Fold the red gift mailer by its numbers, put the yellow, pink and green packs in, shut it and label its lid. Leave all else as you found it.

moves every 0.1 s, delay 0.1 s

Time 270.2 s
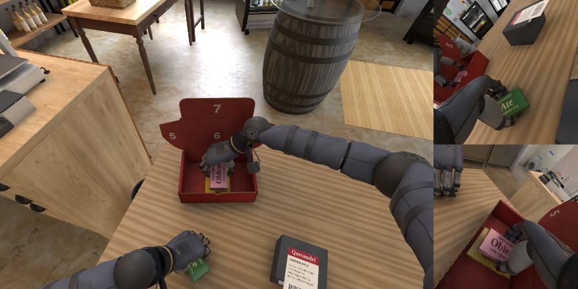C551 R501657341500600500400500498052t516511625i520578625m504578626r488578622l473574610e589592302 L484665278500600500420500440047t515487624i521425625m504424625r487424622l473429609e389613236 E500552

R500512500
hold
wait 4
R501501500 Lt499488498r500502500
Rt499512499
hold
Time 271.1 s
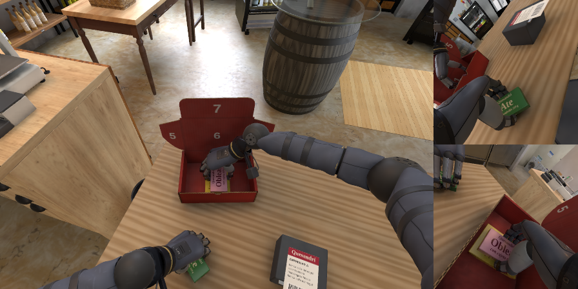C551 R501660341500600500400500498052t516511625i520578625m504578625r488578622l473574610e588593301 L484665279500600500420500440047t515487624i521425625m504424625r487424622l473429609e389613237 E500552

hold
Rt499506500i500497500m500498500
Rt501500500i500499500m500499500r500499500 L500500500
Rt500498500i500502500m500502500r500502500l500502500
Rt500498500i500503500m500503500r500503500l500503500
Rt500497500i500504500m500504500r500505500l500505500
Rt500493500i500509500m500509500r500510500l500511500
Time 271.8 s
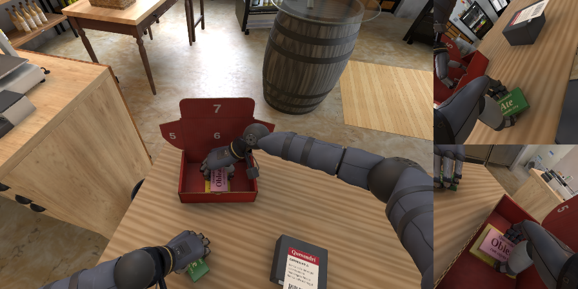C551 R501661341500600500400500498058t516508625i520581625m504581626r487581622l473577610e588593301 L484665278500600500420500440047t515487624i521425625m504424625r487424622l473429609e389613236 E500552

Rt500495500l500512500
Rt499498500m500506500
hold
Rl500503499
hold
hold
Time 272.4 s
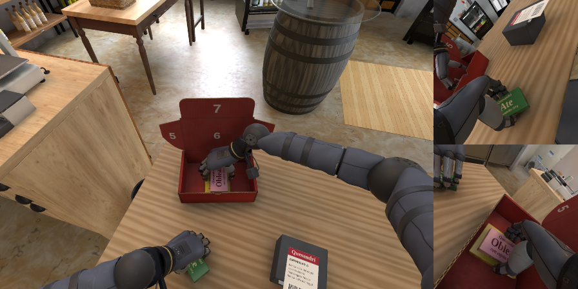C551 R501661341500600500400500498070t515504625i520589625m504589626r487589622l473591609e588593301 L484665278500600500420500440047t515487624i521425625m504424625r487424622l473429609e389613236 E500552

R500480499 L502480507
R500460498 L504460515500502500500
R501452498 L507456525500507500500e503499540
R505455497500501500500 L510463532500511500500e506498550
R519465495499503500500 L511467538500512500500
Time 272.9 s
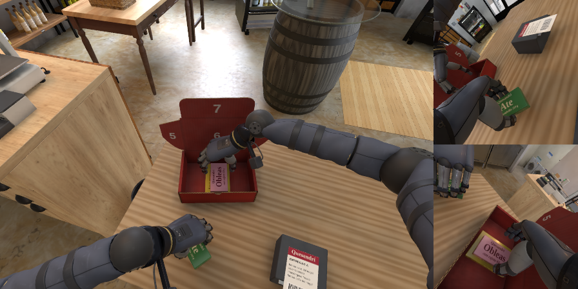C551 R502642340500600501400500499070t515504625i520589625m504589626r487590622l473592608e593585303 L487649288500600500415500448047t515487624i521425625m504424625r487424622l473429609e391613252 E500552

R534477491499506500500 L511472541500513500500
R542485488500508500500e540485478 L511480545500514500500
R545490487500508500500 L511487547500515500500t501488499m501504499
R545492488500509502500 L510491549500515499500
R544492490501510504500 L510493550500514499500
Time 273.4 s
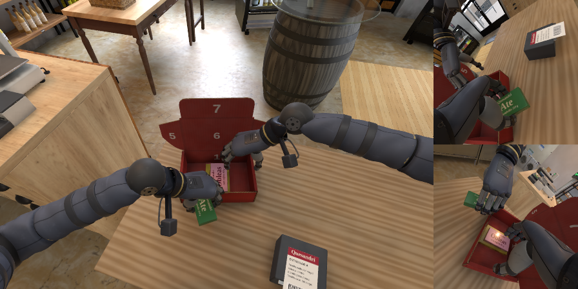C551 R523633335499600501401499513070t515504625i520589625m504589626r487590622l473592608e614578290 L492639313500600500404500472047t515487624i521425625m505424625r487424622l473429609e398607277 E500552

R540492492502511506500 L510495549500514500500
R535493495503512509500 L512498548500514500500
R531493496504512511500 L514508545501512500500
R530493497505511511500 L515520539501510500500
R529493497505511511500 L510531524500507500500
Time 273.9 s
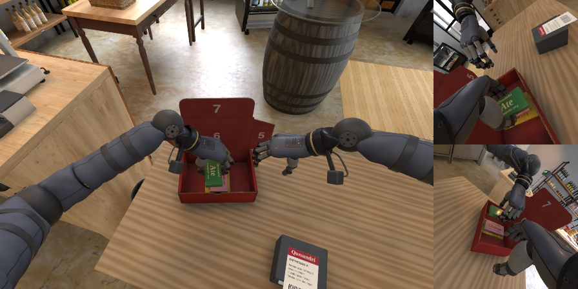C551 R542629332483598510408481533070t515504625i520589625m504589626r487590622l473592608e630572268 L499642338500600500400500496047t515487624i521425625m505425625r487424622l473429609e413603293 E500552

R529493496504512512500 L505536510
R528493496504512512500 L501533502
R528493496505511511500 L499523500
R526494496505510510500 L499512499
R524495497504510509500
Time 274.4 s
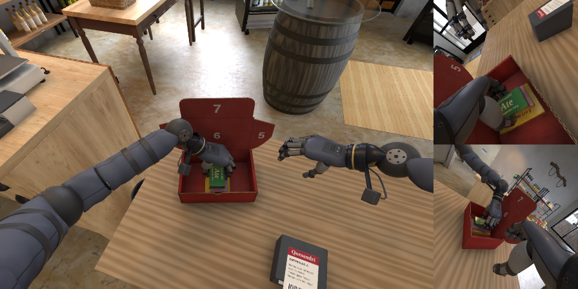C551 R557625331466591524423459549070t515504625i520589625m504589626r487590622l473592608e637564250 L501656341500600499400500498047t515487624i521425625m505425625r487424622l473429609e417607292 E500552

R518497499502508507500
R509498500
hold
R499500500
hold
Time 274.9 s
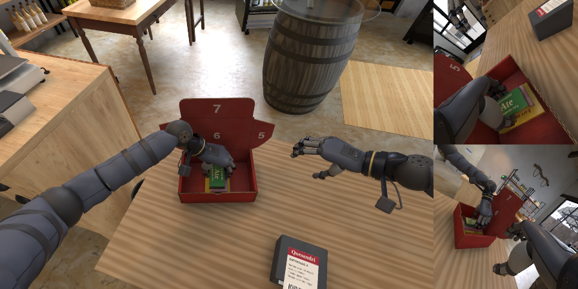C551 R562624330462588528429453553070t515504625i520589625m504589626r487590622l473592608e638561246 L501656341500600500400500498047t515487624i521425625m505425625r487424622l473429609e417607292 E500552

Lt500494500i500503500m500502500
L500501500t500501500i500501500m500501500r500501500
Lt500501500i500498500m500498500r500498500l500498500
Lt500502500i500497500m500497500r500497500l500497500
Lt500503500i500496500m500496500r500495500l500495500
Lt500507500i500491500m500491500r500490500l500488500
Lt500505500l500486500
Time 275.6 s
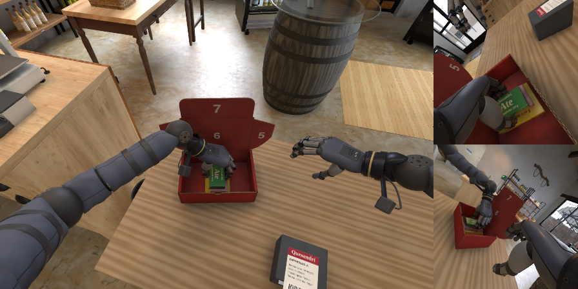C551 R562624330462588528429453553070t515504625i520589625m504589626r487590622l473592608e638561246 L501656341500600500400500498055t515490624i521421626m505421625r487420622l473425609e417607292 E500552

Lt500502500i500494500m499494500
Lt500499500
Ll500499500
hold
hold
R500500500501500500500
